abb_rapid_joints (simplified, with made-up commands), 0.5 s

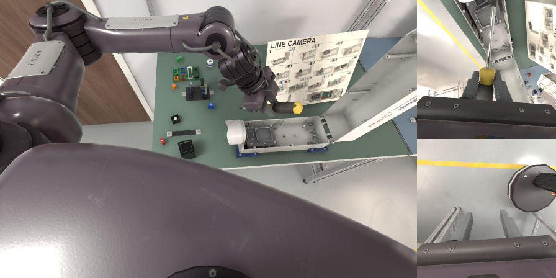R joints 47 133 -97 122 -42 6 48, 113 -537 1048, 1 2 -100, -52 85 1, 50. L joints 78 36 -85 109 -52 -7 63, 464 -59 1142, 16 -60 -78, 98 0 20, 27. Torso joints 913. Base. Head 20 66. Camera 111 15 1600, 38 14 -91, 34 -94 0
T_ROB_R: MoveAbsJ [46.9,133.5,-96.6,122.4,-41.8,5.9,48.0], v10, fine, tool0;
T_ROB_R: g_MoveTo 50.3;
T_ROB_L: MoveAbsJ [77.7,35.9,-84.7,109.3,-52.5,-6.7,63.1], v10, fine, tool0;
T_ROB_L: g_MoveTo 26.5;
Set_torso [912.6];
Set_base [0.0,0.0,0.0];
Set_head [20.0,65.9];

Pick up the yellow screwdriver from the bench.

T_ROB_R: MoveAbsJ [48.6,134.3,-87.1,131.5,-42.5,13.9,43.7], v300, fine, tool0;
T_ROB_L: MoveAbsJ [78.2,35.7,-84.5,109.6,-53.1,-7.0,63.6], v10, fine, tool0;
T_ROB_L: g_MoveTo 17.8;
Set_base [0.0,-0.1,0.0];
